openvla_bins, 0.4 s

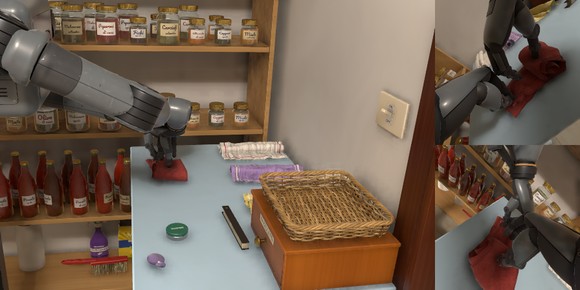R -164 45 1489, -2 93 38, -30 -37 88, 46, tips 17 15 124, 26 76 125, 6 77 125, -15 77 121. L -205 40 1568, 0 94 35, -100 3 -8, 0, tips 16 -44 123, 24 -50 125, 6 -47 125, -13 -47 121. Base. Camera 630, 4 -93 -36

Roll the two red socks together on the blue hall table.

129 117 124 128 128 128 117 128 129 128 128 128 128 128 128 128 128 128 128 128 128 128 128 128 128 0 128 128 128 128 128 128 128 128 128 128 128 128 128 128 128
